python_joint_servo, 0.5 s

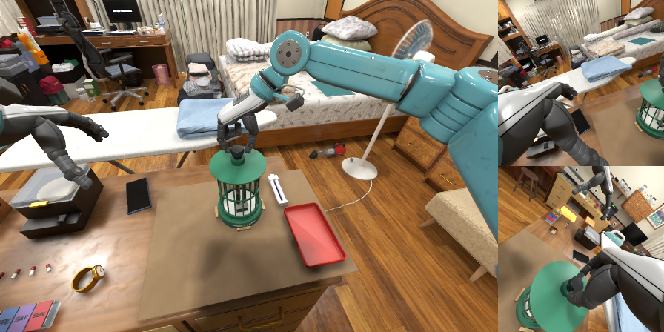R joints 105 40 -86 91 109 -64 -22, 529 -114 248, 0 -1 -100, 32 95 -1, 18, tips 15 24 124, 16 70 126, 6 45 63. L joints -26 136 41 119 -89 36 -97, 506 152 303, 1 -39 -92, -100 -5 0, 96, tips 15 25 116, 21 -118 116, 4 -119 118. Torso joints 293. Base. Head -17 42. Camera 154 -25 535, 71 -22 -67, -30 -95 0
right.servo_j([1.826, 0.701, -1.503, 1.587, 1.896, -1.117, -0.390])
right.gripper.move(0.018)
right.move_thumb(0.015, 0.024, 0.124)
right.move_index(0.016, 0.070, 0.126)
right.move_middle(0.006, 0.045, 0.063)
left.servo_j([-0.449, 2.377, 0.720, 2.072, -1.554, 0.636, -1.700])
left.gripper.move(0.096)
left.move_thumb(0.015, 0.025, 0.116)
left.move_index(0.021, -0.118, 0.116)
left.move_middle(0.004, -0.119, 0.118)
torso.move(0.293)
base.move(0.000, 0.000, 0.000)
head.move(-0.304, 0.729)

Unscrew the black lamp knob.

right.servo_j([2.008, 0.681, -1.698, 1.920, 1.264, -1.198, 1.059])
right.gripper.move(0.023)
right.move_thumb(0.015, 0.021, 0.124)
right.move_index(0.015, 0.073, 0.125)
right.move_middle(0.006, 0.044, 0.074)
left.servo_j([-0.450, 2.378, 0.719, 2.071, -1.556, 0.636, -1.698])
left.move_thumb(0.015, 0.025, 0.115)
left.move_index(0.021, -0.119, 0.116)
head.move(-0.303, 0.729)
